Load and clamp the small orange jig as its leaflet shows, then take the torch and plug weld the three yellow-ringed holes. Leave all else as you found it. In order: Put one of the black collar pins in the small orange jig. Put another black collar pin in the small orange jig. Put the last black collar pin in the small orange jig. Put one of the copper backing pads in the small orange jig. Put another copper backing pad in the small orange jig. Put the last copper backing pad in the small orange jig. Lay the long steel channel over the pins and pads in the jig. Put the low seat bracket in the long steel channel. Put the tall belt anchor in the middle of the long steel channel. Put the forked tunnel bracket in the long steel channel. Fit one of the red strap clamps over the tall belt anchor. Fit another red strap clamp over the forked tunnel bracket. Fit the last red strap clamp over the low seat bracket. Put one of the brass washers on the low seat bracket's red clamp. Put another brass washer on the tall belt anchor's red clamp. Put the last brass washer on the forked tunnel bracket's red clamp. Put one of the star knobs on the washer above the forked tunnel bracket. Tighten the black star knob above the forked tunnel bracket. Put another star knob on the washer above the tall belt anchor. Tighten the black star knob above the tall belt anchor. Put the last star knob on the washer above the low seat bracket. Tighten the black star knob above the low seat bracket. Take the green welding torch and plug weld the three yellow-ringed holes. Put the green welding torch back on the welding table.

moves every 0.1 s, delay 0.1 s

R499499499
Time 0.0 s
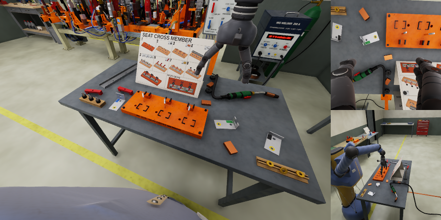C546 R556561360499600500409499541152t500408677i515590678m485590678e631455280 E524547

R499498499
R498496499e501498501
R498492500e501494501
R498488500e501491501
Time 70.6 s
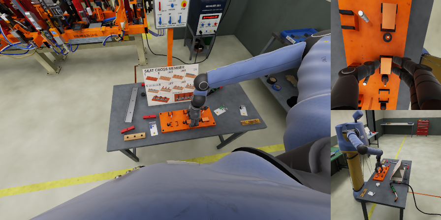C558 R548698351501600499514498401033t500472677i515528679m485528679e642563356 E492558

hold
hold
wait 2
R499487499t500499500i500501499m500501499
R500474499500499500500e508484496
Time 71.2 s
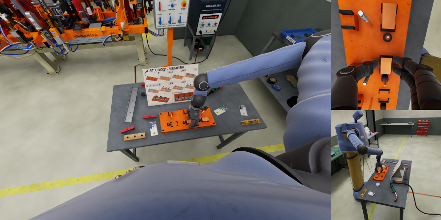C558 R548698351502600498514498401038t500469677i515529679m485530679e642563356 E492558

R503461503500498500500e512475493
R508458509500495500500i500501500e514472489
R518467524500489500500e522476482
R529481539499482500500e527482478
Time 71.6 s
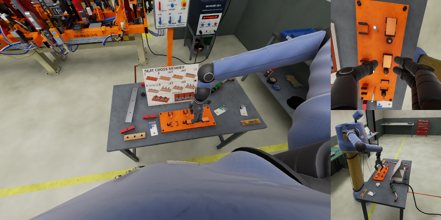C558 R551683354501600499520499402039t500468677i515530678m485530678e646554354 E492558

R537493549499478500500e526488477
R539499553500476500500e521492480
R539500553501476500500e516493484
R538500552501476500500
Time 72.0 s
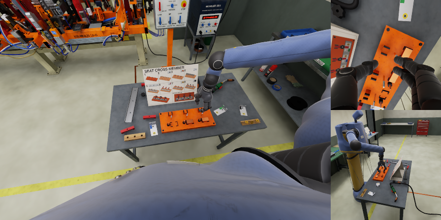C558 R566681375501600498550498413039t500468677i515530678m485530678e655548345 E492558

R539499552501476500500
R538500553501476500500
R534501555501475500500e499495502
R528501558501474500500e490494511
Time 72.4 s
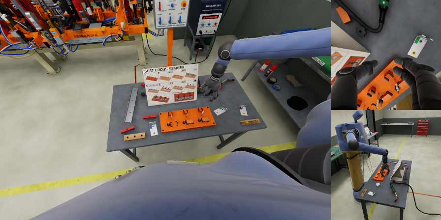C558 R582681398500600498577499436039t500468677i515530678m485530678e659546342 E492558

R516500561502474500500e480496520
R504500563502474500500e469497529
R492500564501475500500
R483499564501475500500
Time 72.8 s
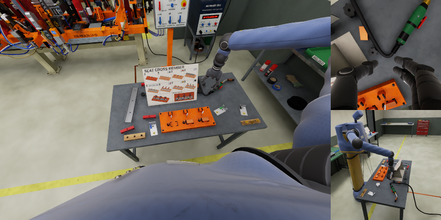C558 R588682424500600499595500469039t500468677i515530678m485530678e650543349 E492558

R479500562502476499500
R480501560502477499500
R483507549502481500500
R486514536502485500500
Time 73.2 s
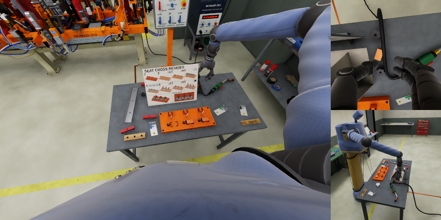C558 R582683449500600498600500502039t500468677i515530678m485530678e630543364 E492558

R492517519
R495516506502497499500
R499510499
R498502498501500500500
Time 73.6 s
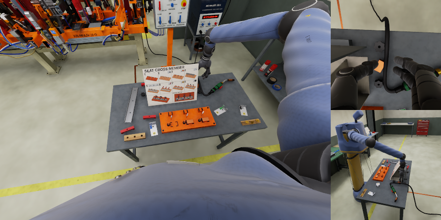C558 R579691457500600500599500513039t500468677i515530678m485530678e620548370 E492558

hold
hold
hold
hold
hold
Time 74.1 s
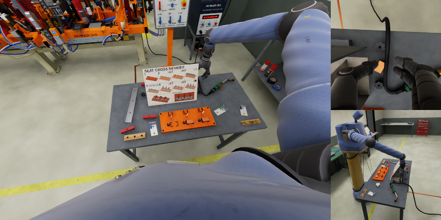C558 R579691457500600500599500513039t500468677i515530678m485530678e620549371 E492558

hold
R500498498
hold
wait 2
R501507501
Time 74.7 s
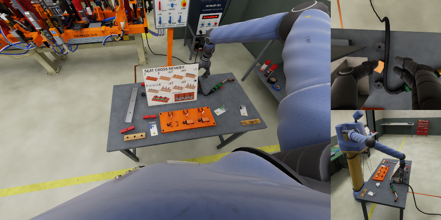C558 R579691457500600500599500513039t500468677i515530678m485530678e620549370 E492558

R502516503
R501522502
R500520501
R500517499
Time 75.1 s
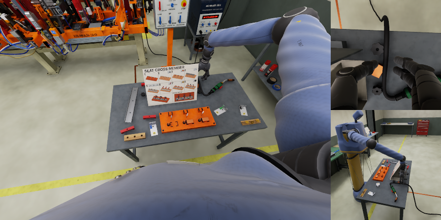C558 R580698458500600500599500513039t500468677i515530678m485530678e617553372 E492558

R500512498
R499505498
hold
R499499499
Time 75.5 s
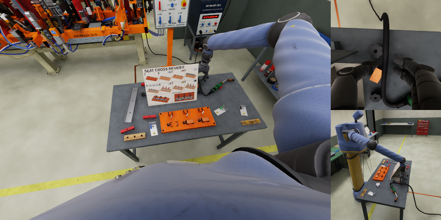C558 R580703458500600500599500513039t500468677i515530678m485530678e616557372 E492558

hold
Rt500504500i500496500m500497500
Rt500505500m500496500
Rt500505500i500496500
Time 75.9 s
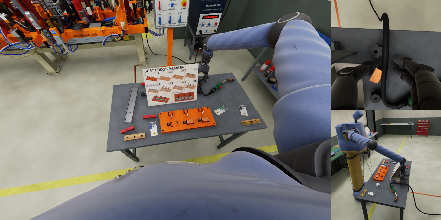C558 R580703458500600500599500513036t500470677i515529678m485529678e616557372 E492558

Rt500505500i500496500m500496500
Rt500505500i500496500m500496500
Rt500505500i500496500m500496500
Rt500505500i500496500m500496500
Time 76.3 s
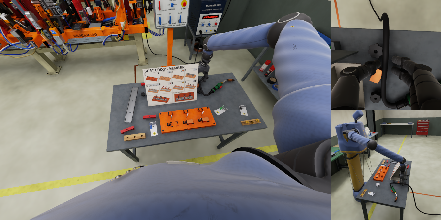C558 R580703458500600500599500513025t500476677i515524678m485525678e616557372 E492558

Rt500505500i500496500m500496500
Rt500505500i500496500m500496500
Rt500505500i500496500m500496500
Rt500505500i500496500m500496500
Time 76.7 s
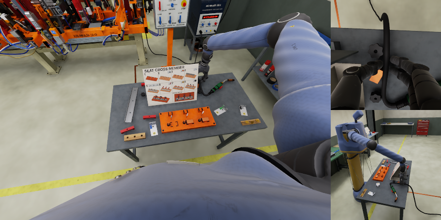C558 R580703458500600500599500513016t500482677i515520678m485520678e616557372 E492558

Rt500505500i500496500m500496500
Rt500501499i500495500m500495500
Ri500494500m500494500
Ri500493500
Ri500493499m500493499
Rt500503499i500492499m500493499
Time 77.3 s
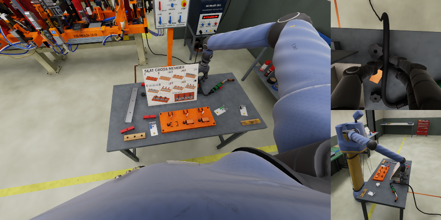C558 R580703458500600500599500513015t500480678i515517679m485517679e616557372 E492558

Ri500497499m500498499
Rt500511496i500492497m500493497
Rt500519493i500486494m500487495
Rt500524490i500482492m500483493
Rt500523490
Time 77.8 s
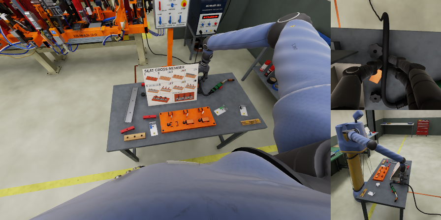C558 R580703458500600500599500513013t500480677i515515679m485516679e616557372 E492558

hold
hold
R499488498e497495502
R503479498
